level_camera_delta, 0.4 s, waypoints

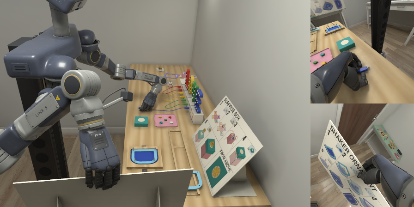R -98 445 429, -6 99 9, 51 11 -85, 0, tips 18 46 123, 20 59 125, 3 53 124, -11 47 119, -28 54 110. L -62 810 1408, -44 89 9, 20 0 98, 10, tips 17 -29 106, 18 -65 108, 6 -43 74, -10 -40 66, -22 -39 59. Base. Camera 1667, 2 47 88, 100 -4 0

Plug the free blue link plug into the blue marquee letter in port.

R500499500t493530482i499474487m501491495r501495498l501499500 L500501500500500500493t500495500i500505500m500500500r500500500l500500500 B500500500
